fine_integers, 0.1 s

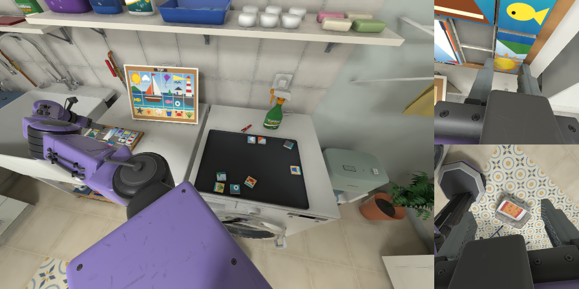R 258 -561 464, 0 0 -100, 0 -100 0, 94. L -31 888 35, 38 30 -88, -61 79 0, 36. Base. Head 50 52. Camera 98 58 608, 39 47 -79, 77 -64 0
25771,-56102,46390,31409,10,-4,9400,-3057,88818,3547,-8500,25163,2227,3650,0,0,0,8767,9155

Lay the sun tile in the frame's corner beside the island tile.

25777,-56120,46381,31409,11,-3,9400,-3056,88832,3527,-8496,25163,2223,5150,-1,-5,4,8746,9152
